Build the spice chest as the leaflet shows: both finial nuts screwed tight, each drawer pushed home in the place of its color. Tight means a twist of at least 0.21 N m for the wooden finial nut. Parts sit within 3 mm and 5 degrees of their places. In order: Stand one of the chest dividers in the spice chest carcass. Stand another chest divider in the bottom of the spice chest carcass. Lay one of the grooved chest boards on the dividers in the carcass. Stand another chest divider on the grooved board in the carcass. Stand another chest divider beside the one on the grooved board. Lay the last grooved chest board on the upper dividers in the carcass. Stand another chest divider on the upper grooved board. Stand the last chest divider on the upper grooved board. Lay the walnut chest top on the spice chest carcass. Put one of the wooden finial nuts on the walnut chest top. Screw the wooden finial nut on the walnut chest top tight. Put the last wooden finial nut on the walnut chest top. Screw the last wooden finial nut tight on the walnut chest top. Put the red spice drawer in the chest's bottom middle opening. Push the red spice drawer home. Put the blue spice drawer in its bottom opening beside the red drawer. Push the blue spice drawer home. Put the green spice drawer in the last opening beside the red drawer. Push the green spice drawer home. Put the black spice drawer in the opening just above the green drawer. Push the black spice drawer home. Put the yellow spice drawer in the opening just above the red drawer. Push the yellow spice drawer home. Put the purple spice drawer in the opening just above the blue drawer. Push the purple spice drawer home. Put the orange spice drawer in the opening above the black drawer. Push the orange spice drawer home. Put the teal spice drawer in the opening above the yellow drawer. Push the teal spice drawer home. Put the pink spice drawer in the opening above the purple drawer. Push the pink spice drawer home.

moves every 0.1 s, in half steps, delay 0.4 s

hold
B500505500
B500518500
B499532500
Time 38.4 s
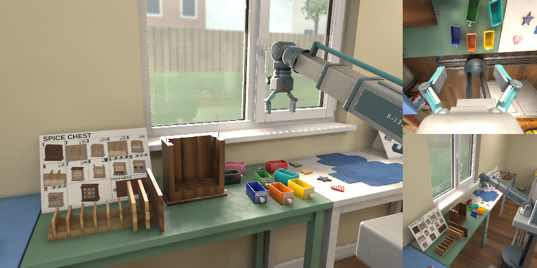C513 R579540517500600500595500533096e589493496

B499539500
B499533500
B500517500
hold
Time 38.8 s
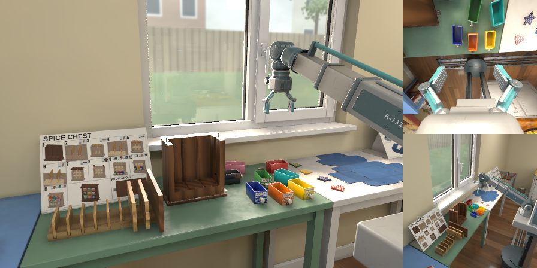C513 R575540516500600500595500533096e587493496

hold
hold
hold
hold
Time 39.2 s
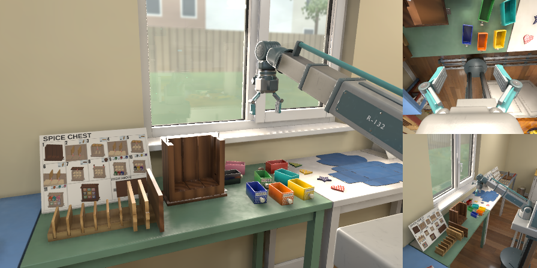C513 R563540511500600500595500533096e574493491

hold
hold
R475506491
R450514483
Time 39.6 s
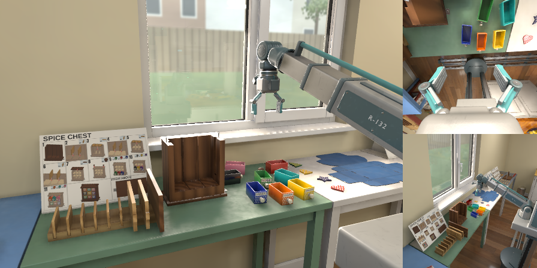C513 R565540512500600500595500533096e575493491

R416524471
R393532463
R378536458
R372538455500500500490
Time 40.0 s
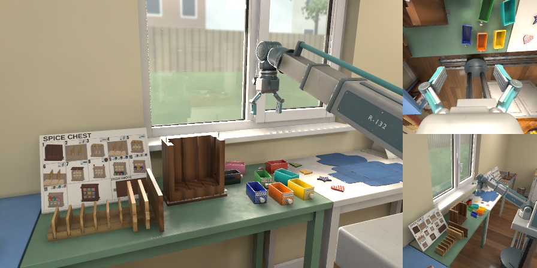C513 R563541511500600500595500533096e575493491

R369538453
R368540455499500502481
R368538455
R368538455501500503490
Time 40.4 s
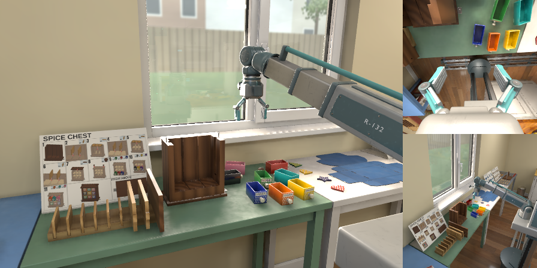C513 R546546506500600500595500533096e561497487

R369536453504500502500
R369536453505500503485
R369534453509500505500
R368534455512500507485
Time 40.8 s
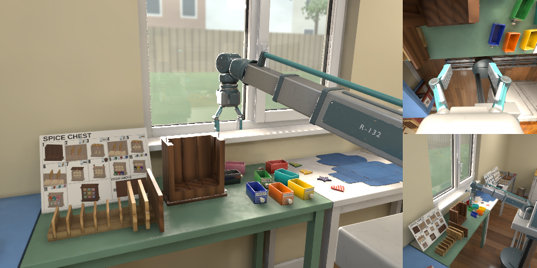C513 R525552498500600500595500533075e543502481

R368534455517500507500
R366534454517498507486
R366534454519498508500
R366534454519498508486
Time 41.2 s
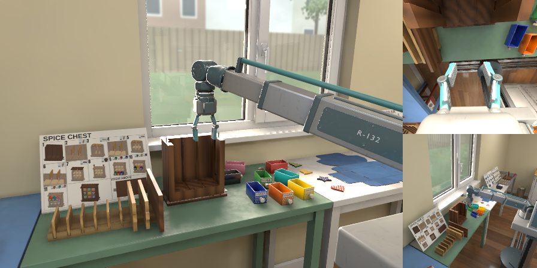C513 R503558491499600503595500533055e524507474

R368534455519500508500
R368534455519500508490
R367534457517500507500
R368536455517498507500
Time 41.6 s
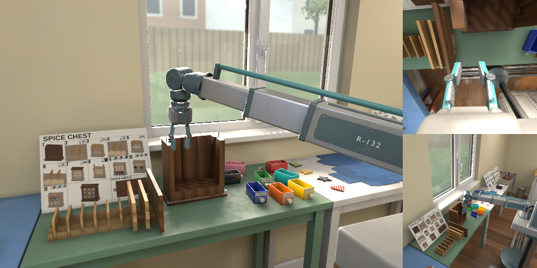C513 R482563483496599513594500533036e507512464

R366536454513498505500
R368536455511498506500
R368538455507500504500
R368538455
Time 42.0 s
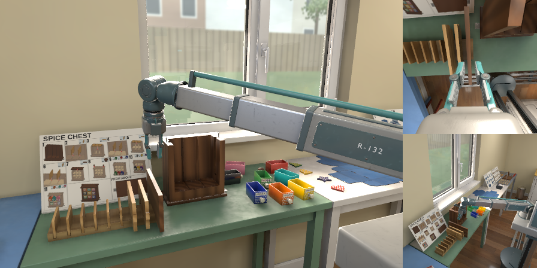C513 R460569476493597523594499533022e489517453

R369540453
R368540455
R370542454
R372546455
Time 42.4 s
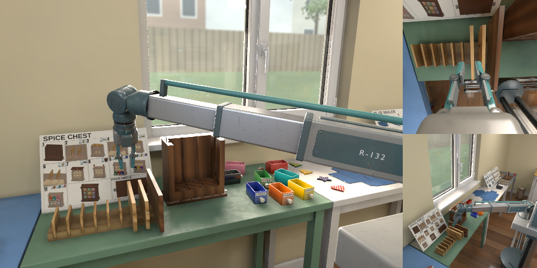C513 R439575469490595529594500533022e470523444

R372550455
R374554456
R378562458
R389568462
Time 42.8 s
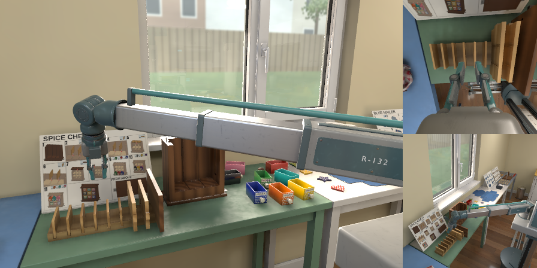C513 R417582462490595529594499533022e449529438

R412568469
R437564478
R464548487
R480528494
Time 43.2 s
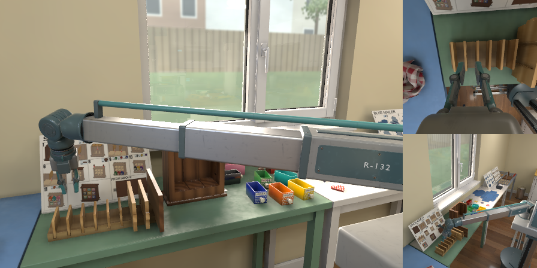C513 R397591454490595529594499533022e429537432

R493514496
hold
hold
hold
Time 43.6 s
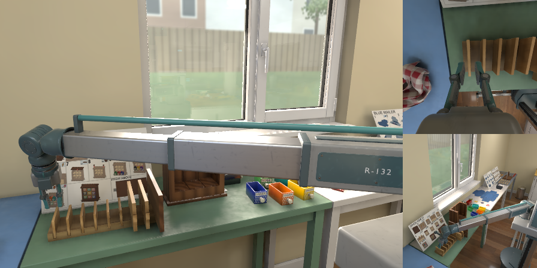C513 R387601451490595529594500533022e417546428

hold
R500514500
R500532500
R502550501
R502558501
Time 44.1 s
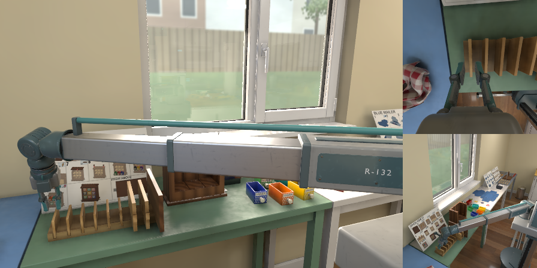C513 R386602451490595529594500533022e416547428

R502558501
R502554501
R500538500
hold
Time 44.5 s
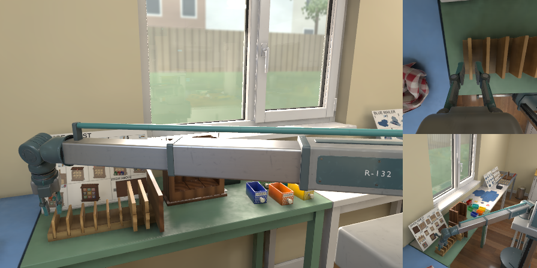C513 R386607451490595529594500533022e416551428

hold
R500502500500500500478
R500500500
hold
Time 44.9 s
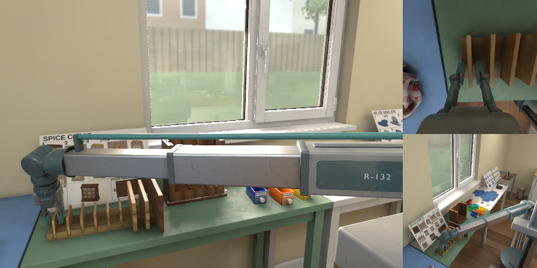C513 R386615451490595529594500533022e416559428

hold
hold
hold
hold
